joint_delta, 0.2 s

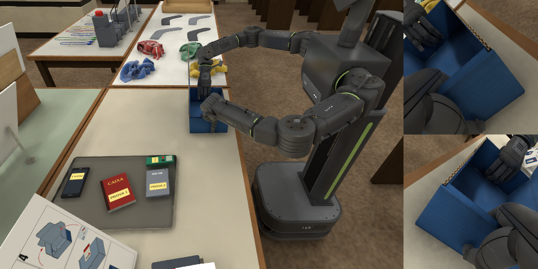R joints 83 46 -91 82 118 -63 -58, 538 -170 29, -3 -1 -100, 7 100 -1, 4, tips 14 44 100, 18 59 105, 3 61 104, -11 62 102, -27 95 81. L joints 81 37 -90 86 107 -58 -44, 529 81 13, -1 5 -100, -7 100 5, 5, tips 13 -30 104, 18 -46 103, 3 -48 104, -11 -48 102, -24 -49 91. Torso joints 565. Base. Camera 595 845 642, -2 -76 -65, -100 2 1

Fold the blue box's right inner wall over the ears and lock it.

R507483479495466496530496t503517490i499485496m500491498r500494499l501497502 L481499498485509502487495t502482493i500506498m500502500r500502498l501501500 T498 B500500500
